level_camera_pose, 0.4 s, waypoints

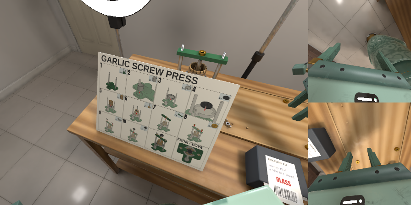R 467 369 263, -1 100 1, 36 -1 93, 46. L -376 647 -62, 0 100 0, 97 0 23, 110. Base. Camera 1303, 0 78 63, 100 0 0
R617592316499600501536499593046 L406662234500600500597500523110 B500500500

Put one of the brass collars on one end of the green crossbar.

R634603303500600501536499593046 L406662235
